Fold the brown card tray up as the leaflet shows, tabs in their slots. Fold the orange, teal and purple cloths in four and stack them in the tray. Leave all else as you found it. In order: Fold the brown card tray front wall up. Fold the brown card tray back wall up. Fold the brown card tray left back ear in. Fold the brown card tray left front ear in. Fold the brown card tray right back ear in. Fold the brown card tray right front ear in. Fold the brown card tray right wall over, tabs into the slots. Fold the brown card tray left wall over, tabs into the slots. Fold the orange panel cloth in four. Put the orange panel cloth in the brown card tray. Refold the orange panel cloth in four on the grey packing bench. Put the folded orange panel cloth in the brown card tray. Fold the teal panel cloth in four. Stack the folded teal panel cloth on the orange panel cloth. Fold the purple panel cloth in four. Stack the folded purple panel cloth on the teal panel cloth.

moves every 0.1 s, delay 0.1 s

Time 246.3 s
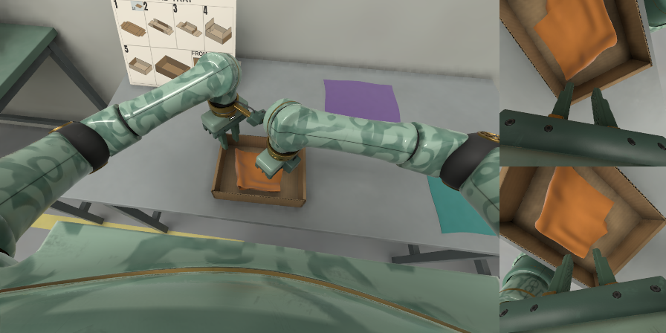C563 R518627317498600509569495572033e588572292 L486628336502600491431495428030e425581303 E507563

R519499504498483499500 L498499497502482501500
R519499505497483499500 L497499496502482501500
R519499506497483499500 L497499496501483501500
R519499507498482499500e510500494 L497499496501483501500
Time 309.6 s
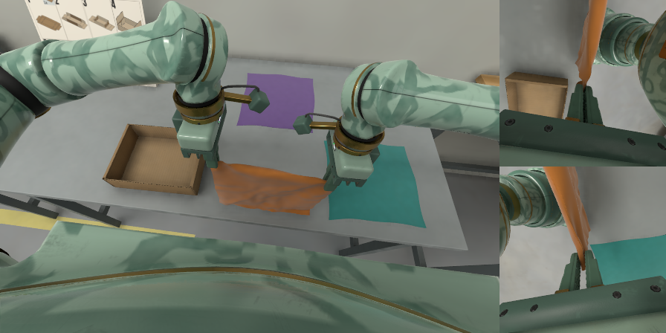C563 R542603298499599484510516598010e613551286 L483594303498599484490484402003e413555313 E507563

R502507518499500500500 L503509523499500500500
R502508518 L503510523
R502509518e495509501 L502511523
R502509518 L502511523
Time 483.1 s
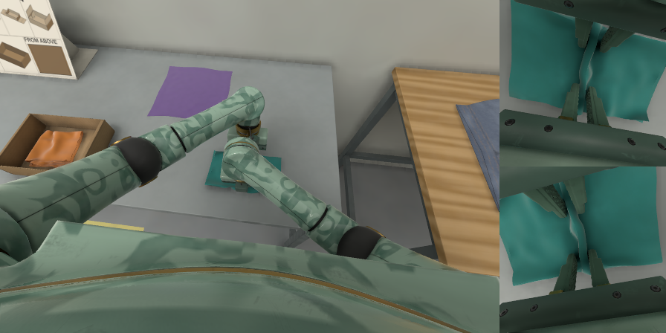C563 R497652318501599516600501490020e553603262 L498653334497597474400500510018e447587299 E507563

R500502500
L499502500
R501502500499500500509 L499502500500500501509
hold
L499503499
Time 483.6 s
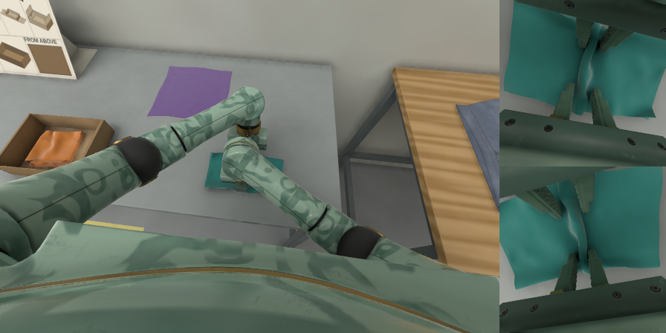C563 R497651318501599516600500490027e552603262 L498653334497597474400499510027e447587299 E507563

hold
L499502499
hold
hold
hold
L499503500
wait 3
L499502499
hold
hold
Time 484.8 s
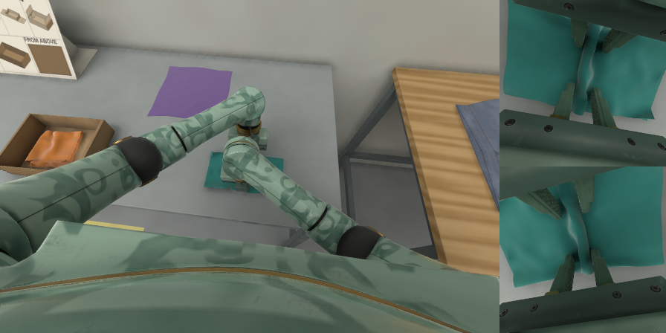C563 R497652318501599515600500490028e552603262 L498653333496597475400499510027e447587299 E507563

hold
hold
hold
L499503499
hold
hold
L499502500
hold
hold
L499503499
hold
L499502499
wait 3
L499503499
hold
hold
L499502500
hold
L499503499
hold
hold
L499502500
hold
hold
L499503499
hold
L499502499
hold
hold
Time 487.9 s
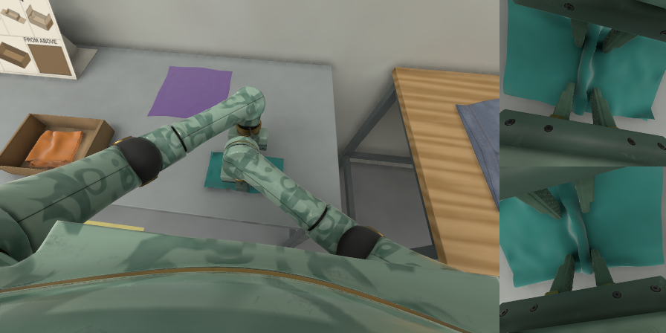C563 R497652318501599515600500490028e552603262 L498653333496597475400499510027e447587299 E507563

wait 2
L499503499
hold
R500502499500500500508 L499503499500500500509
L499502500
hold
R500503500 L499503499
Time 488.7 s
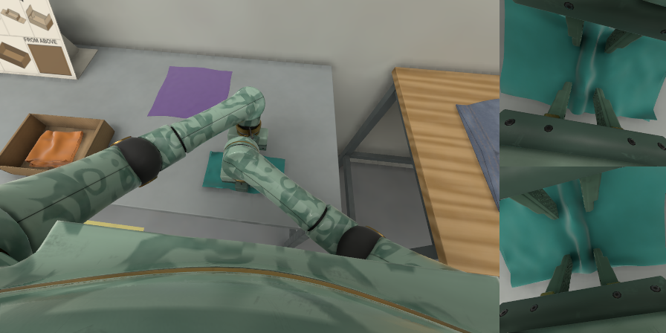C563 R497652318501599516600500490036e552603262 L498653334497597475401499510036e447587299 E507563

R500503500500499500509 L499503499499499500509
L499502500
R501502500500500500500 L499502500500500500500
hold
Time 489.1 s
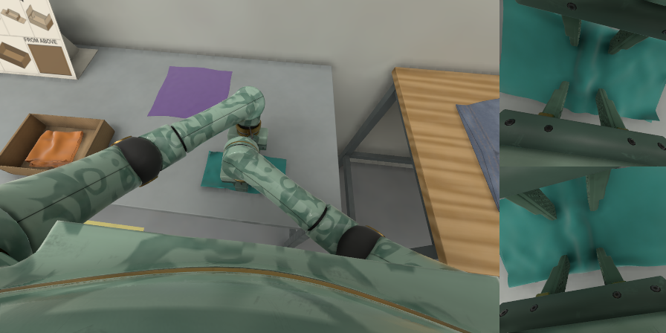C563 R497652318501599516600500491044e552603262 L498653334497597474400499509045e447587300 E507563

R501502499500500500511 L499503499500500500510
hold
L499502500
hold
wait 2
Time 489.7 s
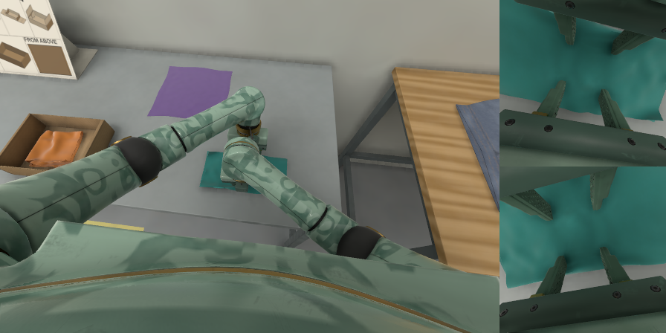C563 R497651318501599516600500491055e553603262 L498653333497597474400499510054e447587299 E507563

R501500500 L499500499
R501498500 L499498499
R503498499 L503498499
R506499499 L506499499
R505501499 L505501499
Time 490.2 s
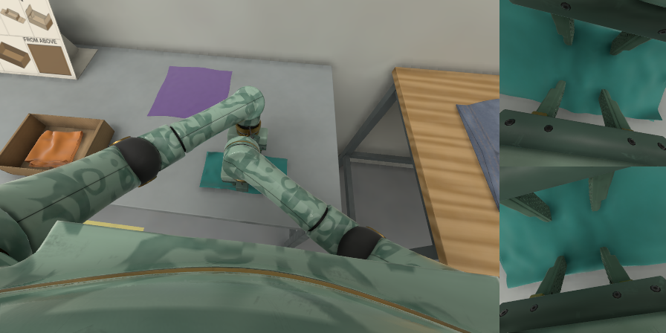C563 R498651317501599516600500491055e553603262 L498652333497597474400499510055e447587299 E507563

R502502499 L502502500
R499502500 L500502500
hold
hold
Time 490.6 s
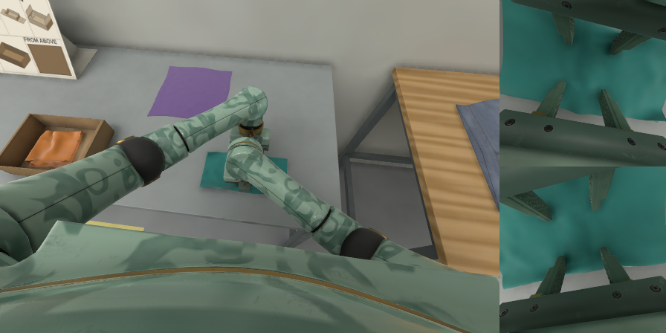C563 R499651317501599516600500491055e554604261 L499653333497597474400499510055e449587299 E507563

hold
hold
R500502500 L499502499
L499503499
R500503500
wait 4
R500502500500500500494 L500503499500500500494
hold
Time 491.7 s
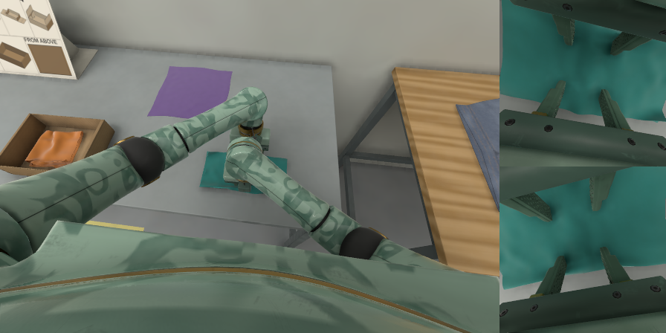C563 R499652318501599516600500491055e554604262 L499653333497597475400499510055e449587300 E507563

R500503500 L499503499
hold
R500503500500500500495 L499503499499500500495
hold
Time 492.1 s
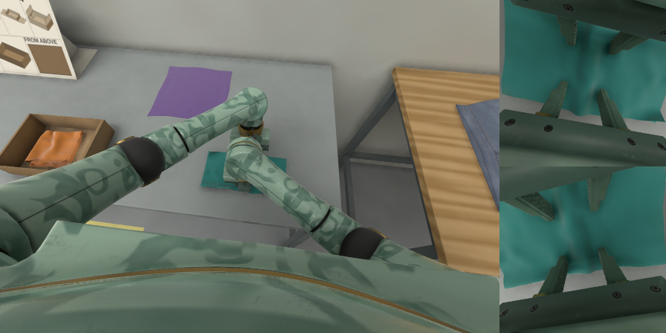C563 R499652318501599516600500491049e554604262 L499653333497597475400499510049e449587299 E507563

hold
hold
R500502500500500500494 L499503499500500500494
hold
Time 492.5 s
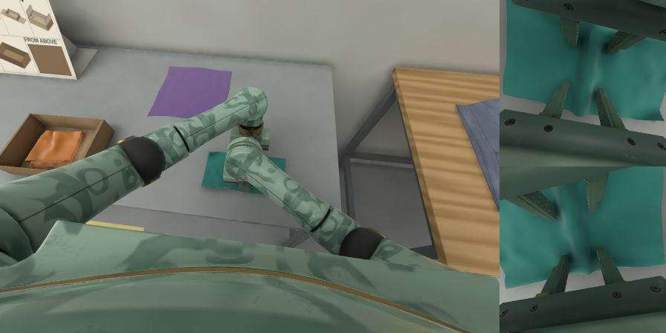C563 R499652318501599516600500491039e554604262 L499653333497597474400499510039e449587300 E507563

R500503500
hold
R501503499500501500495 L500503499500499500495
hold
hold
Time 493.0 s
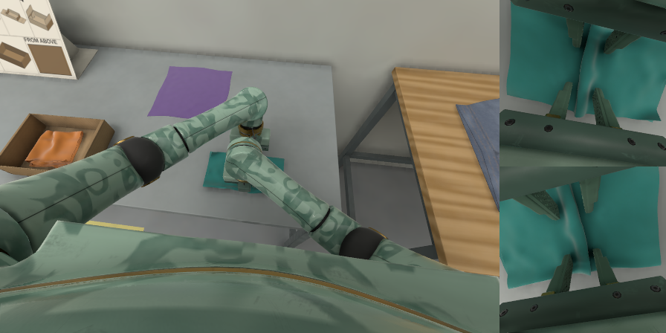C563 R499652318501599516600500491034e554604262 L499653333497597475400499509034e449587299 E507563

R500503500
R500503500499500500494 L499504499499500500494
hold
L499503500
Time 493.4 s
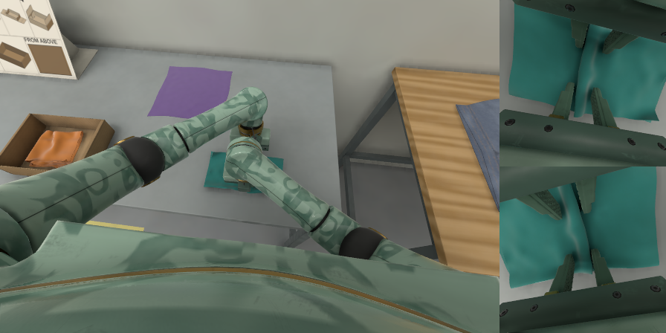C563 R499652318501599516600500490029e554604262 L500653333497597474400499509029e449587300 E507563

hold
R501503499500500500495 L499503499500500500495
hold
hold
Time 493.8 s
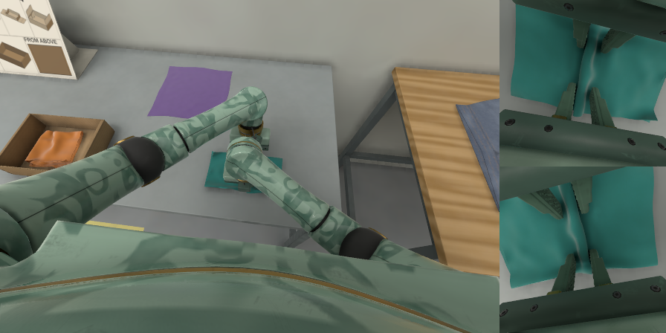C563 R499652317501599516600500490024e554604262 L499653333497597474400500509024e449587299 E507563

hold
R500503500500500500494 L499503499500500500494
hold
hold
hold
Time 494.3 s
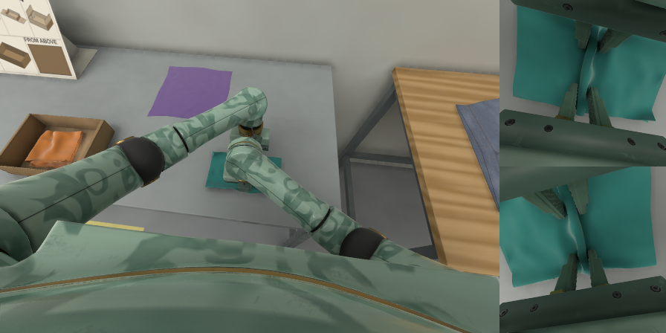C563 R499652318501599516600500490019e554604262 L499653333497597475400500509019e448587299 E507563

R500503500500500500494 L499504499500500500494
hold
L499503499
L499503499499500501500
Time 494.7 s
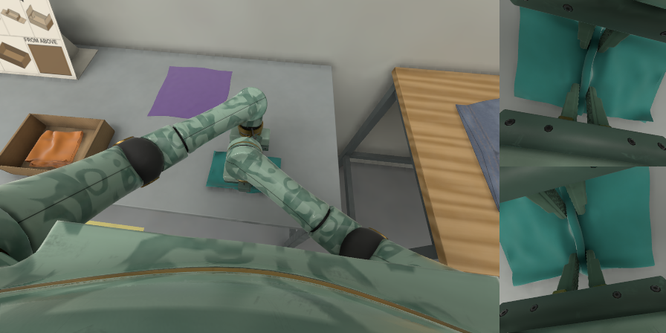C563 R499652318501599516600500491014e554604262 L499653333497597475400500509014e448587299 E507563

R500503499500500500493 L499503499499500501493
R500503499500500500493 L499504499500500500493
R500503499499500500494 L499504500500500500495
R500503499499500500494 L499503500500500500495
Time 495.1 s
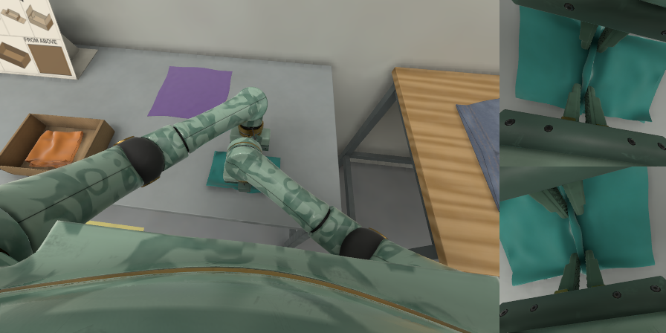C563 R499652318501599516600500491010e554604262 L499653333497597475400499510008e449587299 E507563

R501503500500500500495
R501503499500500500495
R500503499499500500495
L499504499500500500490
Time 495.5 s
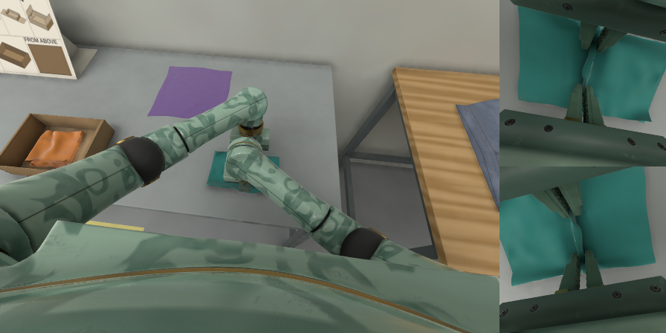C563 R499652318501599516600501491010e554604262 L500653333497597475400500510005e449587300 E507563

hold
hold
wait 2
R501497500 L499498500
R501492500 L500492500
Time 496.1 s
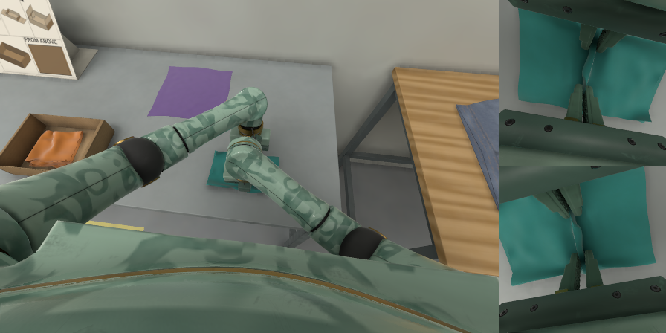C563 R499652318501599516600500491010e554604262 L499653333497597475400500510004e448587299 E507563

R501488501 L500488500
R500486500 L500486500
R500486500 L500486500
R501486501 L501487500
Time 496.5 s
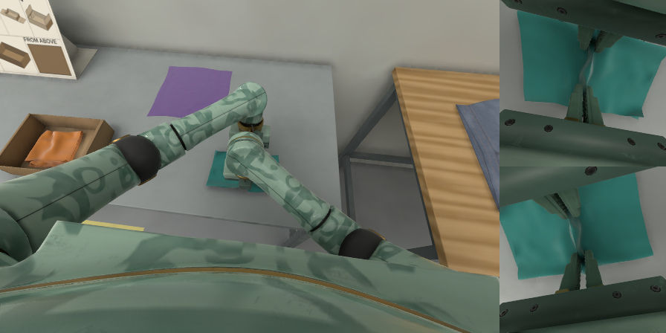C563 R499647318501599515600501491009e553604261 L499648333497597475400500510004e447586300 E507563

R501487501 L501487500
R500486501 L501487500
R500486500501500499500 L500487500
R501487500 L500487500
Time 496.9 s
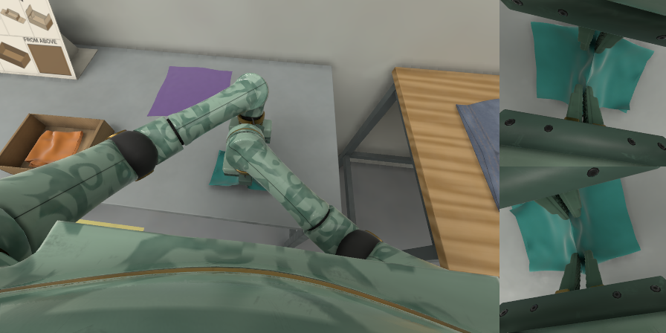C563 R500641318501599515600501491009e551604260 L500643333497597475400500510004e446585301 E507563

R501487501 L500487500
R500487501 L501488500499500500500
R500492500 L501492500
hold
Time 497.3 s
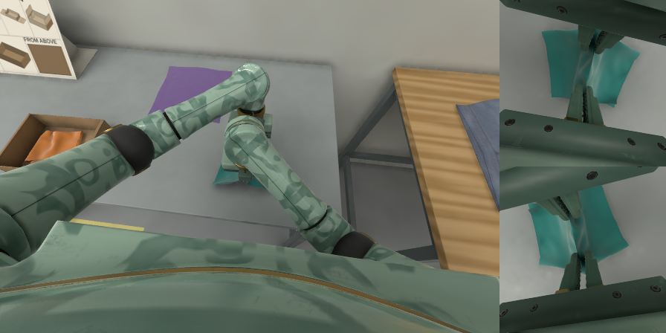C563 R500635318501599516600500491009e548604260 L500637334497597474400500509004e444583303 E507563

hold
R500500500
Re505499505
Re515496515
R500500499e524492524
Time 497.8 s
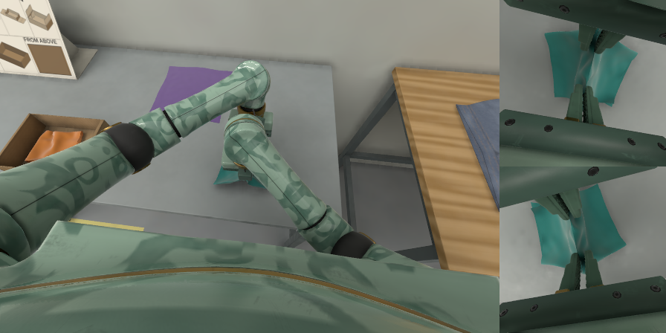C563 R500635318502599516600500491009e548603260 L500636334497597474400500510004e445582304 E507563

Re528487530
Re528483532
R501501499e526479533
Re523475533
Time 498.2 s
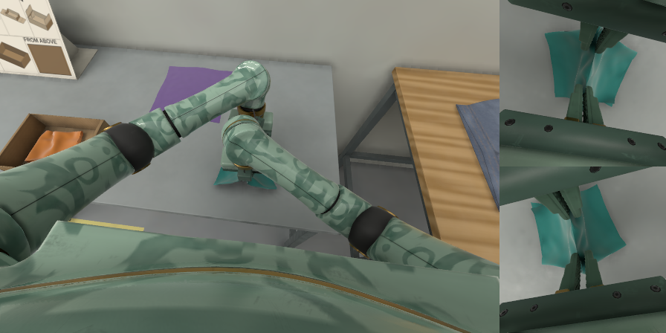C563 R500634318502599517600500491009e559598272 L500637334497597474400500510004e444582304 E507563

R501500499498500501500e520472532
Re516470531 L500499499
R503490500499500500500e512473525 L501490500
R505477502e509479517 L503476502
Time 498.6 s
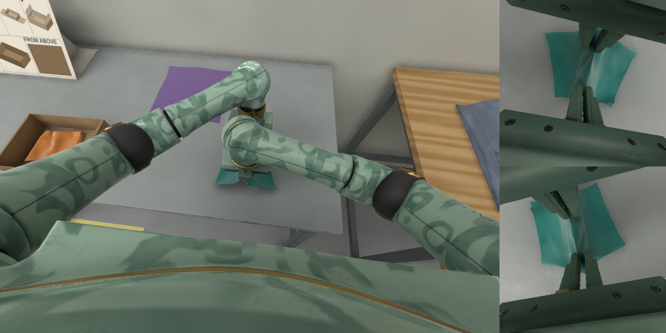C563 R500635318501599516600500491009e568587286 L500636333497597474400500510004e444582304 E507563

R506470502e509479515 L505470502
R508471501e509479515 L507472501
R508476501 L508477500
R509481500 L509481500
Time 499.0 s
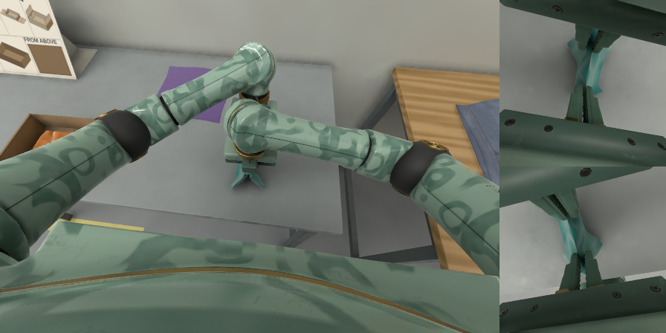C563 R502623319501599516600500491009e572577293 L502626334497597474400500509004e444577308 E507563

R510486500 L510486499
R511490499 L511489498
R513492498 L513491498
R515493498 L515493498
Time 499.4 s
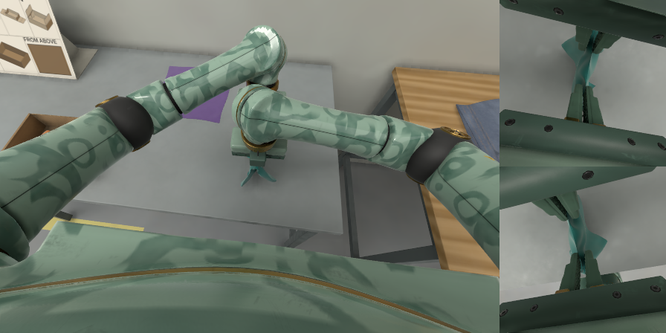C563 R507617319501599516600500491009e576573295 L507619334497597474400500509004e447573310 E507563

R516495498 L517495498
R517496498 L518495498
R519496498 L519496498
R520497497e518500493 L520497497
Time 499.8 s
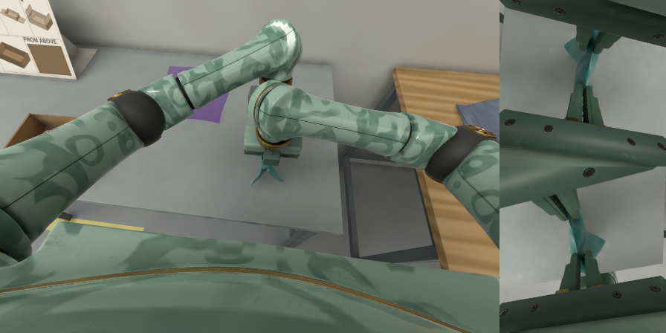C563 R514614318501599516600500491009e583571294 L514616334497596474400500509004e454570311 E507563

R515498498 L514498498
L506499499
hold
hold
